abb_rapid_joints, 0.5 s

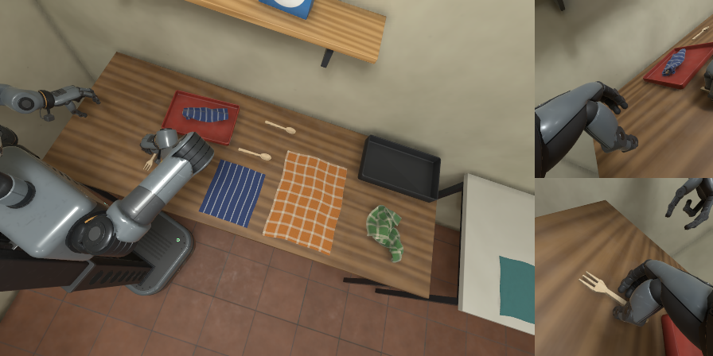R joints 102 31 -133 110 40 7 40, 400 68 16, 1 0 -100, -20 98 0, 26, tips 17 25 123, 25 68 125, 6 68 124, -13 41 67. L joints 50 137 -97 140 -68 -8 171, 373 330 156, 21 -15 -97, -98 -1 -21, 55, tips 17 -11 124, 27 -83 125, 6 -83 125, -13 -40 67. Torso joints 706. Base. Camera 194 -523 1146, 34 10 -94, 55 -82 11
T_ROB_R: MoveAbsJ [102.2,31.4,-132.6,109.7,39.6,7.2,40.2], vmax, fine, tool0;
T_ROB_R: g_MoveTo 26.5;
T_ROB_R: Set_thumb [16.7,24.9,123.4];
T_ROB_R: Set_index [25.4,67.7,124.6];
T_ROB_R: Set_middle [5.6,68.0,124.3];
T_ROB_R: Set_ring [-13.1,40.6,67.0];
T_ROB_L: MoveAbsJ [50.0,136.6,-97.3,140.1,-68.1,-7.9,171.0], vmax, fine, tool0;
T_ROB_L: g_MoveTo 55.4;
T_ROB_L: Set_thumb [16.8,-11.0,123.6];
T_ROB_L: Set_index [26.8,-82.8,124.8];
T_ROB_L: Set_middle [5.6,-82.9,124.8];
T_ROB_L: Set_ring [-13.1,-40.5,66.6];
Set_torso [706.3];
Set_base [0.0,0.0,0.0];

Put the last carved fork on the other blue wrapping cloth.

T_ROB_R: MoveAbsJ [101.6,31.4,-132.6,109.4,39.5,7.2,40.0], vmax, fine, tool0;
T_ROB_R: g_MoveTo 12.0;
T_ROB_R: Set_thumb [16.6,32.1,123.6];
T_ROB_R: Set_index [24.2,58.6,124.5];
T_ROB_R: Set_middle [5.6,60.3,124.3];
T_ROB_R: Set_ring [-13.1,40.6,67.3];
T_ROB_L: MoveAbsJ [50.0,136.5,-97.2,140.0,-68.0,-7.7,171.0], vmax, fine, tool0;
T_ROB_L: g_MoveTo 55.8;
T_ROB_L: Set_thumb [16.8,-10.5,124.1];
T_ROB_L: Set_index [27.2,-82.8,124.8];
T_ROB_L: Set_middle [5.6,-83.5,124.2];
T_ROB_L: Set_ring [-13.2,-40.5,66.7];
